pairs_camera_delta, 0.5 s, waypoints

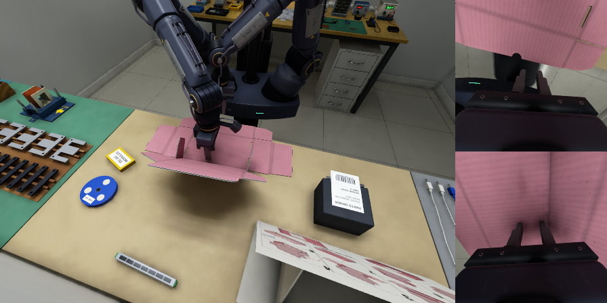R -60 2 702, -2 65 76, -21 74 -64, 35. L -33 -164 810, -2 64 77, -100 -5 2, 22. Base. Camera 554, 2 -64 -76

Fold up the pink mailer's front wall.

R: position x=-1 y=+9 z=+12 rotation rx=+0.1 ry=+0.0 rz=+0.0 | L: position x=+0 y=+17 z=+19 | base forward=+0 left=+0 turn_left=+0.0
